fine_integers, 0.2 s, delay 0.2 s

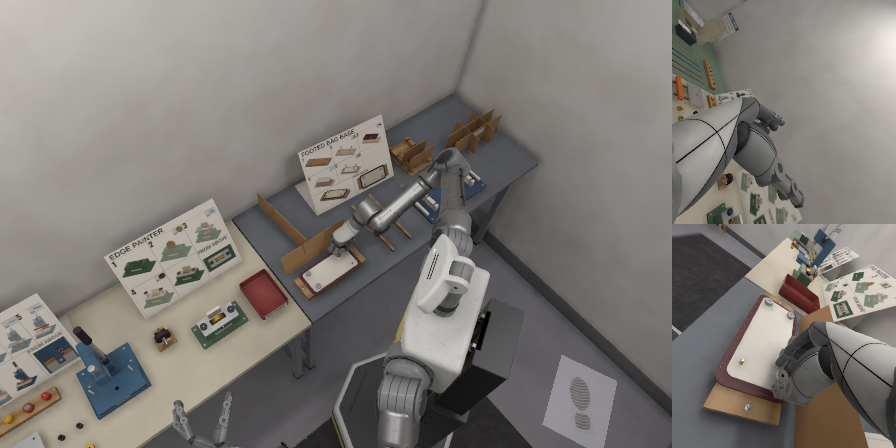R 451 -333 44, 0 -1 -100, 62 78 -1, 25, tips 15 30 134, 26 71 135, 7 71 135, -11 44 71. L 508 451 488, 57 -81 17, -82 -57 2, 104, tips 9 10 133, 25 -112 135, 7 -113 135, -11 -113 131. Base. Camera 146 596 1735, 19 -51 -84, -91 -41 4
45150,-33270,4400,10326,29629,-126,2529,1512,2970,13418,2594,7090,13511,664,7147,13543,-1062,4396,7080,50823,45077,48822,14779,-7484,17420,10370,877,988,13310,2492,-11247,13484,651,-11253,13532,-1136,-11315,13132,0,0,0

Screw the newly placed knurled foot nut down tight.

45291,-33556,4557,2599,31252,-130,2533,1534,2939,13385,2597,7081,13517,667,7200,13536,-1066,4359,7149,50798,45099,48801,14775,-7499,17417,10370,877,986,13311,2492,-11248,13484,651,-11251,13532,-1136,-11314,13132,-9,-11,-1
